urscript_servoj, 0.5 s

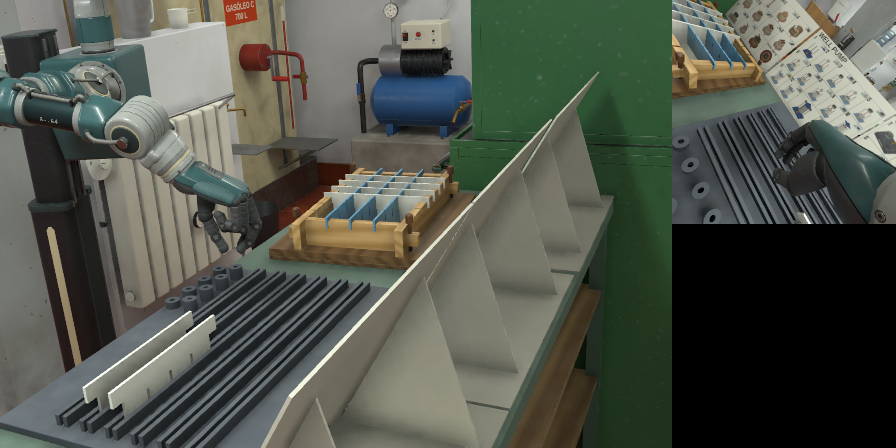R joints 37 109 -48 93 121 -44 -28, 428 -544 134, 3 0 -100, 99 15 3, 12, tips 14 34 124, 24 60 126, 6 60 125, -10 40 66, -22 39 60. Torso joints 660. Base. Camera 719 -1637 551, -11 94 -34, 99 9 -7
servoj([0.6440, 1.8940, -0.8455, 1.6298, 2.1160, -0.7618, -0.4857])
rq_move(224)
set_thumb([0.014, 0.034, 0.124])
set_index([0.024, 0.060, 0.126])
set_middle([0.006, 0.060, 0.125])
set_ring([-0.010, 0.040, 0.066])
set_little([-0.022, 0.039, 0.060])
set_torso([0.660])
set_base([0.000, 0.000, 0.0000])

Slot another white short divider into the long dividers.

servoj([0.6759, 1.9548, -1.0015, 1.4112, 2.1947, -0.7325, -0.4427])
set_middle([0.006, 0.061, 0.125])
set_ring([-0.010, 0.039, 0.066])
set_little([-0.021, 0.040, 0.059])
set_base([0.000, 0.000, -0.0001])
